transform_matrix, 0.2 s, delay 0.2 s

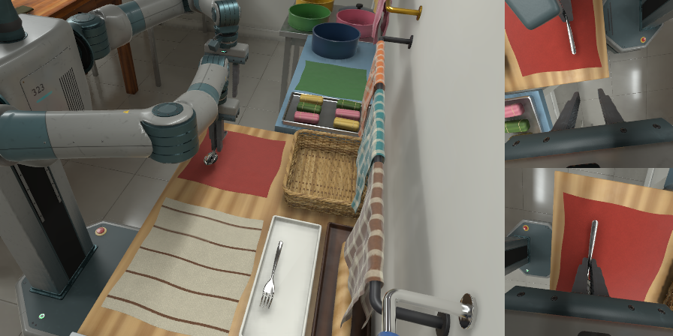R 467 195 863, 0 0 -100, 100 0 0, 6. L 440 394 938, 0 -1 -100, -100 0 0, 43. Base. Camera 779 -694 1616, -16 73 -67, 97 24 3
right matrix: 0.002 1.000 -0.001 0.467 1.000 -0.002 -0.004 0.195 -0.004 -0.001 -1.000 0.863; gripper: 0.006
left matrix: -0.005 -1.000 -0.003 0.440 -1.000 0.005 -0.007 0.394 0.007 0.003 -1.000 0.938; gripper: 0.043
base: 0.000 0.000 0.000

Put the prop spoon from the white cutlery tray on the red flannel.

right matrix: 0.002 1.000 -0.002 0.469 1.000 -0.002 -0.003 0.196 -0.003 -0.002 -1.000 0.843; gripper: 0.000
left matrix: -0.005 -1.000 -0.003 0.440 -1.000 0.005 -0.008 0.394 0.008 0.003 -1.000 0.938
